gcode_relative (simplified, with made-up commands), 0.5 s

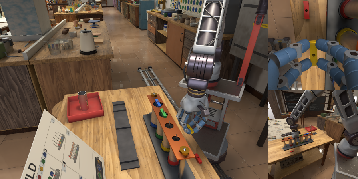R 787 87 108, 0 0 -100, 70 -72 0, 7, tips 19 -12 146, 18 11 146, -18 13 146, -18 -10 146. Base. Camera 1343 219 572, -71 -51 -48, -57 82 -2

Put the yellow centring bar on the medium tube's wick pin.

G91 G1 X43.4 Y-44.0 Z63.6 A-0.1 B-0.1 C-0.7 S0.0
